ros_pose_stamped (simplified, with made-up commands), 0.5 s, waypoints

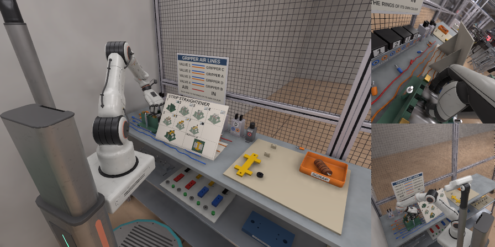R 602 149 83, 2 10 -100, -26 -96 -10, 36, tips 21 40 176, 34 98 178, 9 97 178, -15 61 79, -31 59 73. Base. Camera -408 -561 640, 80 39 -45, 43 -90 -2
pose: {position: {x: 0.6018, y: 0.1489, z: 0.0827}, orientation: {x: -0.990, y: 0.132, z: -0.005, w: 0.049}}
gripper: {position: 0.0364}
thumb: {thumb_x: 0.0210, thumb_y: 0.0398, thumb_z: 0.1762}
index: {index_x: 0.0338, index_y: 0.0977, index_z: 0.1777}
middle: {middle_x: 0.0086, middle_y: 0.0973, middle_z: 0.1784}
ring: {ring_x: -0.0147, ring_y: 0.0608, ring_z: 0.0795}
little: {little_x: -0.0312, little_y: 0.0590, little_z: 0.0726}
base: {forward: 0.0000, left: 0.0000, turn_left: 0.000}

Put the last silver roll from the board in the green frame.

pose: {position: {x: 0.6014, y: 0.1489, z: 0.1043}, orientation: {x: -0.990, y: 0.132, z: -0.004, w: 0.049}}
gripper: {position: 0.0378}
thumb: {thumb_x: 0.0211, thumb_y: 0.0367, thumb_z: 0.1761}
index: {index_x: 0.0339, index_y: 0.0942, index_z: 0.1777}
middle: {middle_x: 0.0086, middle_y: 0.0964, middle_z: 0.1784}
ring: {ring_x: -0.0143, ring_y: 0.0606, ring_z: 0.0796}
little: {little_x: -0.0322, little_y: 0.0590, little_z: 0.0726}
base: {forward: -0.0001, left: 0.0000, turn_left: 0.000}
